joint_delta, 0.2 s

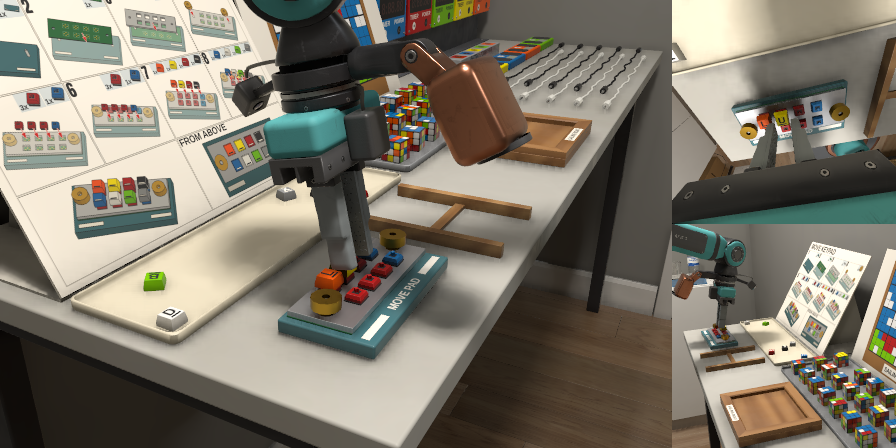R joints -53 9 101 5 80 -154, 420 516 53, -18 -9 -98, 44 -90 0, 20. Camera 20 819 293, 74 -54 -40, -59 -81 -1

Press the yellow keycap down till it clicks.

R500499497500503500500
